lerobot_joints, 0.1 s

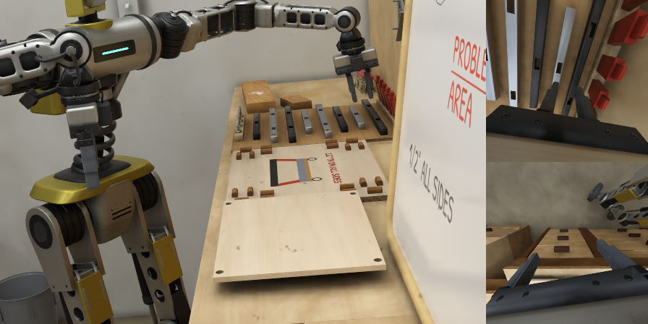R joints 97 73 -86 121 98 -98 -2, 359 -301 158, 0 0 -100, -77 64 1, 110. L joints 55 95 -63 77 92 -76 -70, 339 644 82, 11 9 -99, 79 60 14, 32. Torso joints 475. Base. Camera 1305 -1032 492, -62 73 -28, 78 62 -10
{"right_j1.pos": 96.7, "right_j2.pos": 73.0, "right_j3.pos": -85.6, "right_j4.pos": 120.6, "right_j5.pos": 97.5, "right_j6.pos": -98.2, "right_j7.pos": -1.8, "right_grip.pos": 100, "left_j1.pos": 55.4, "left_j2.pos": 95.0, "left_j3.pos": -63.1, "left_j4.pos": 77.0, "left_j5.pos": 91.5, "left_j6.pos": -75.5, "left_j7.pos": -69.6, "left_grip.pos": 29, "t1.pos": 475.2, "forward.pos": 0.0, "left.pos": 0.0, "turn_left.pos": 0.0}

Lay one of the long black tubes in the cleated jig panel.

{"right_j1.pos": 96.6, "right_j2.pos": 73.0, "right_j3.pos": -85.7, "right_j4.pos": 120.6, "right_j5.pos": 97.5, "right_j6.pos": -98.2, "right_j7.pos": -1.8, "right_grip.pos": 100, "left_j1.pos": 54.4, "left_j2.pos": 92.4, "left_j3.pos": -64.0, "left_j4.pos": 69.3, "left_j5.pos": 92.4, "left_j6.pos": -72.0, "left_j7.pos": -75.8, "left_grip.pos": 27, "t1.pos": 475.2, "forward.pos": 0.0, "left.pos": 0.0, "turn_left.pos": 0.0}
